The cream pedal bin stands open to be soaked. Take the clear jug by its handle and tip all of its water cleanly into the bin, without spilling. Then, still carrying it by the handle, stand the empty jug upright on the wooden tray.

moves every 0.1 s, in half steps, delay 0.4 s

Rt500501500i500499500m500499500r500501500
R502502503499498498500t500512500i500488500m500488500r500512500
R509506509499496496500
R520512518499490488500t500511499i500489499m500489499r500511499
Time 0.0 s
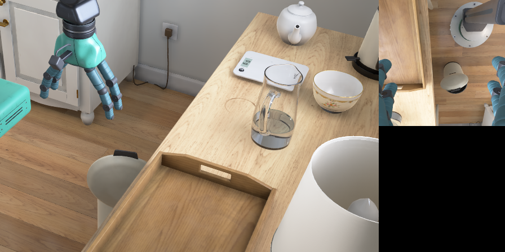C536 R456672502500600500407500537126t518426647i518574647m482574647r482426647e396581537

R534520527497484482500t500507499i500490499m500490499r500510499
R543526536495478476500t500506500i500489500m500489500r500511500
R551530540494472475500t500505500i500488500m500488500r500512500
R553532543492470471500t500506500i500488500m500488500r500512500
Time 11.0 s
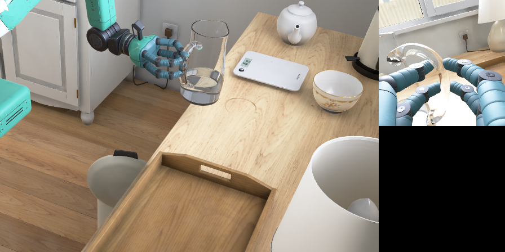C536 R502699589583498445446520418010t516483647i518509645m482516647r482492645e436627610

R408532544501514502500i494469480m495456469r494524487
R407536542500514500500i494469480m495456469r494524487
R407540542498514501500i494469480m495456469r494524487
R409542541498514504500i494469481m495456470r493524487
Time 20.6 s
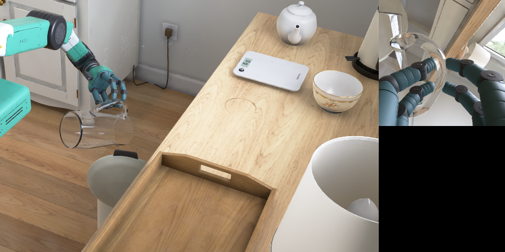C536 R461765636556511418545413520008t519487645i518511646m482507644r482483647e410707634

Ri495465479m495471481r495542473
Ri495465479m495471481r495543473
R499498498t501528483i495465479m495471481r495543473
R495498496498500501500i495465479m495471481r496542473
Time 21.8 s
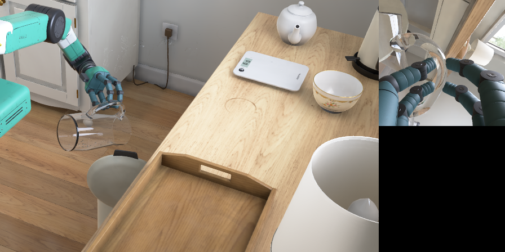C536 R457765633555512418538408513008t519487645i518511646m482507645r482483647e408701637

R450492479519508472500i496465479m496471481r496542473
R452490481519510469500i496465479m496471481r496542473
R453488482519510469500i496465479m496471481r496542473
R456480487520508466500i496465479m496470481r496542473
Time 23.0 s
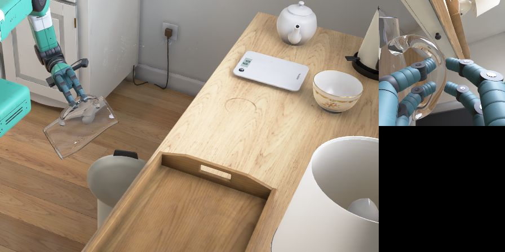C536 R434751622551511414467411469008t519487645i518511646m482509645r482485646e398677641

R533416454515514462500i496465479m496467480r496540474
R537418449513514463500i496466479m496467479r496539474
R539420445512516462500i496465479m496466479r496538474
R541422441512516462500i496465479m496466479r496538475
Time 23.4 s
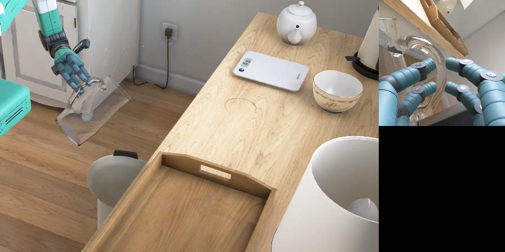C536 R439736616547509412446424463008t518486645i518511646m482510646r482486646e404660639

R544422434510516463500i496466479m496465479r496538475
R546426430507516463500i496466478m496465478r496537475
R546426424507518463500t502529483i496466478m496465478r496537475
R547430419507518463500i495466479m496464478r496536476
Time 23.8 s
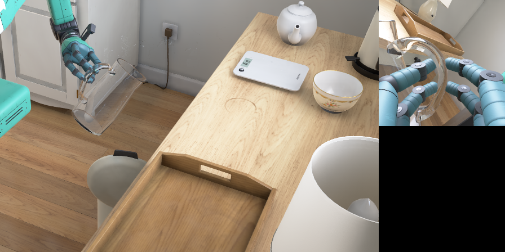C536 R447718604538506408423447465009t518486645i518511646m482511646r482488646e413646632

R549432415506516464500i495466479m496464478r496536476
R550438409504516465500i495465478m496464477r496536476
R552442405501516464500i495465478m495464477r496535476
R552450398501516467500i495465478m495463477r496535476
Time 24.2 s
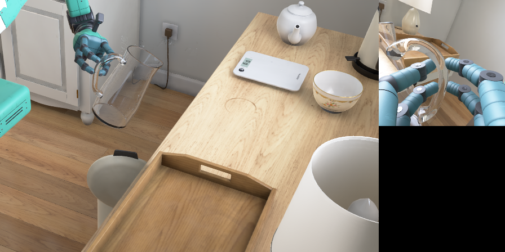C536 R455706590529503404410466471009t518486645i518511646m482512646r482489645e424633621

R553456395501516470500i495465478m495463477r496534477
R552466391500516473500i495465478m495463477r496534477
R552476388500516473500i495465478m495463477r496534477
R554488387498516477500i495465478m495462477r495534478
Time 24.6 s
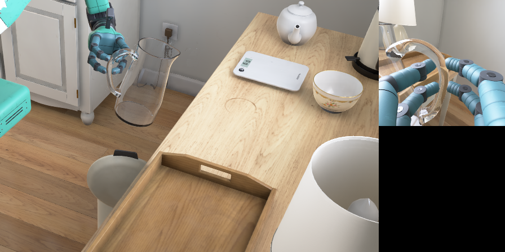C536 R465694572518500402402488482009t518486645i518511646m482513646r482490645e436624607

R553498385498518480500i495465478m495462477r495533478
R553512385497518482500i495465477m495462476r495533478
R551526386498518484500i495465477m495462476r495533478
R550542392499518488500i495465477m495462476r495532478
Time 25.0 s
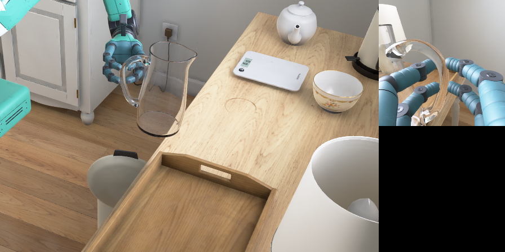C536 R476688549507498400400504493009t518486645i518511646m482513646r482490645e448620591

R548556399499518491500i495465477m495462476r495532478
R540564419499516491500i495464477m495461476r495532478
R530568439498512494500i495465477m495461476r495532479
R519564464498506494500i495465477m495461476r495532479
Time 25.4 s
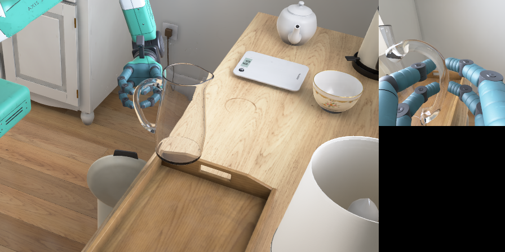C536 R487693523491497400401513508009t518486645i518511646m482514646r482491645e461627574

R510556483499504496500i495464477m495461476r495532479
R504538495i495465477m495461476r495531479
R500524500i495464477m495461476r495532479
R500514500502498499500i495464477m495461476r495531480
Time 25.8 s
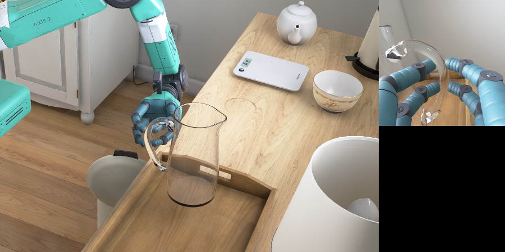C536 R493706510482496402403515518009t518486645i518511646m482514646r482491645e472641564

R501510502504498505500i495464477m495461476r495531480
R500506500504500509500i495464477m495461476r495531480
R498504501506500508500i495464477m495461476r495531480
R498504501506500508500t503528484i495464476m495461475r495532479
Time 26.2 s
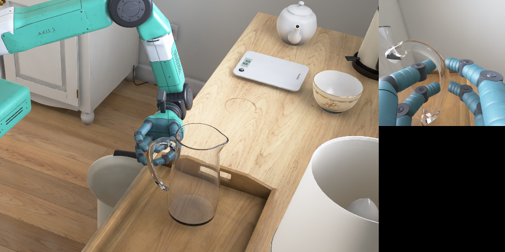C536 R493713509481496402403514518009t518486645i518511646m482514646r482491645e474646564

R501504502503500508500i495463476m495461475r495533479
R501504502501500504500i495463476m495461475r495533478
Ri495463475m495462476r495534478
Ri495463476m495462476r495534478
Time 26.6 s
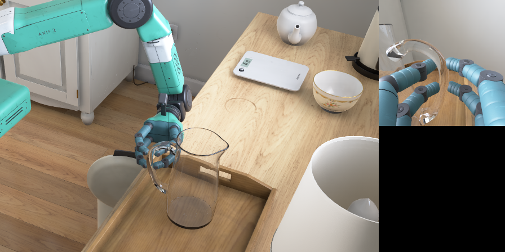C536 R493714509481499402402506519009t518487645i518512647m482513646r482490645e474646564

Ri495463475m495463476r495535477
Ri495463475m495463476r495535477
R501504502501498502500t501515493i497479490m497479490r497519491
Rt500501500i500499500m500499500r500501500
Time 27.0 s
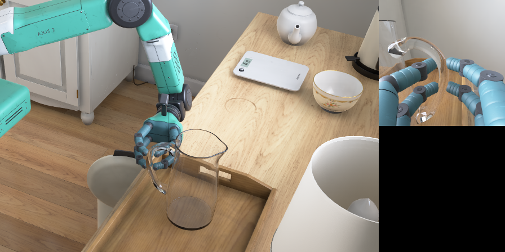C536 R493714509481499402402503519009t519487645i518512647m482512646r482488646e474646564

Rt500498500i500502500m500502500r500498500
R501502502t500496500i500504500m500504500r500497500
Rt500490499i500513499m500512500r500490499
Rt500487500i500514499m500513500r500487499
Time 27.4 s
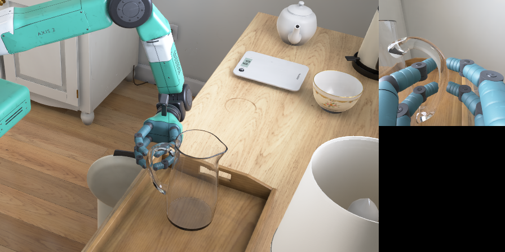C536 R493714509481500402402502519009t519487645i518512647m482512646r482488646e474646564

Rt500492501i500510500m500510501r500489500
Ri500504500r500495501
hold
R501500502t500501500
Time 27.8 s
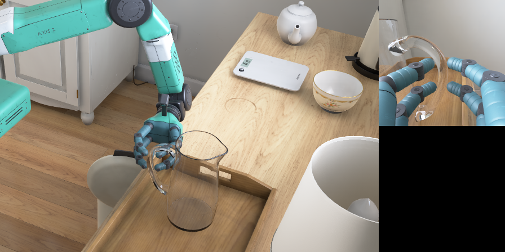C536 R493715509482500402402502518024t519479646i518519647m482518646r482481646e474646564

R501500509
R503498518
R506496528
R508494541
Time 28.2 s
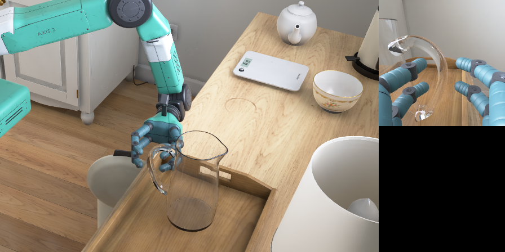C536 R493715509482500402402502518037t519474647i518526646m482526647r482473647e474646564

R510484555
R513468569
R514450571
R513436569
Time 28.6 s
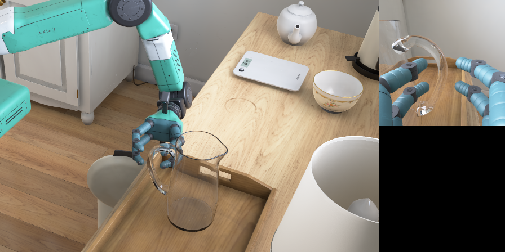C536 R494714513482500402402502518036t519474647i518526646m482526647r482474647e473646568

R511428559
R510428547
R506442533
R504460519
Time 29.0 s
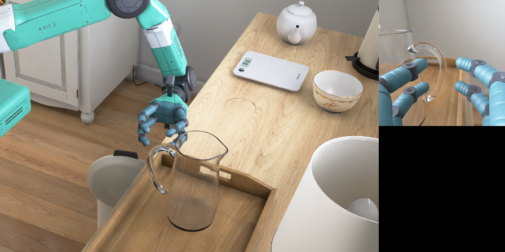C536 R497707527482500402402502518036t519474647i518526646m482526647r482474647e469642576

R501478509
hold
hold
hold
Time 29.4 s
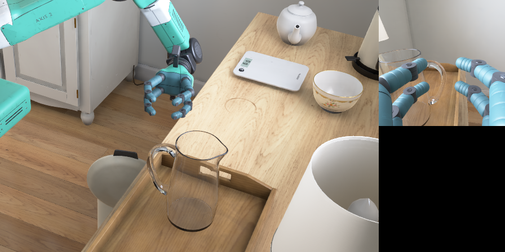C536 R498694535482500402402502518036t519474647i518526646m482526647r482474647e465636579

hold
hold
hold
R503502500
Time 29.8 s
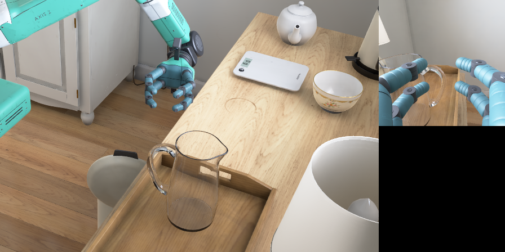C536 R498692536482500402402502518036t519474647i518526646m482526647r482474647e464635579

hold
hold
hold
hold
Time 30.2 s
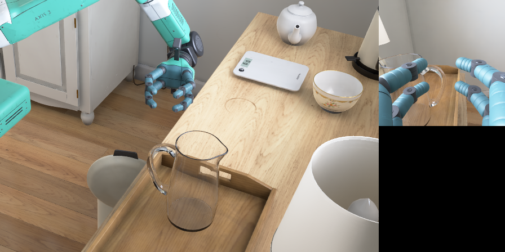C536 R499692536482500402402502518036t519474647i518526646m482526647r482474647e464635579

hold
hold
hold
hold
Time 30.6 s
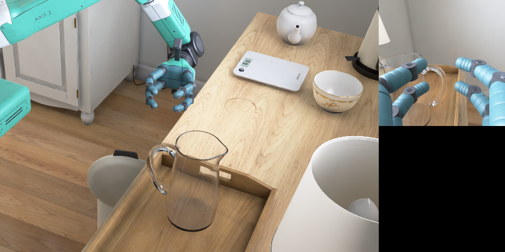C536 R499692536482500402402502518036t519474647i518526646m482526647r482474647e465635579

hold
hold
hold
hold
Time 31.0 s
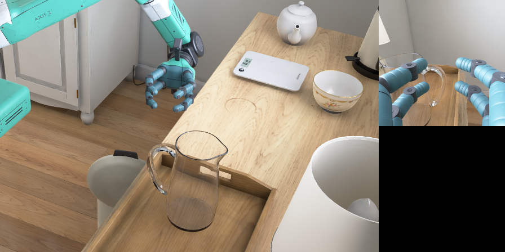C536 R499692536482500402402502518036t519474647i518526646m482526647r482474647e465635579

hold
hold
hold
hold
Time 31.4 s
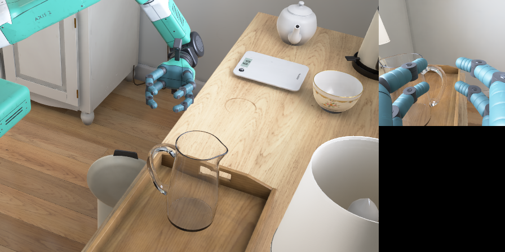C536 R499692536482500402402502518036t519474647i518526646m482526647r482474647e465635579

hold
hold
hold
hold
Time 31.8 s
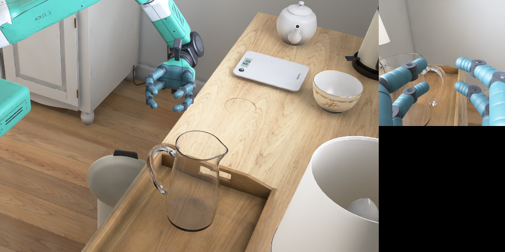C536 R499692536482500402402502518036t519474647i518526646m482526647r482474647e465635579

done
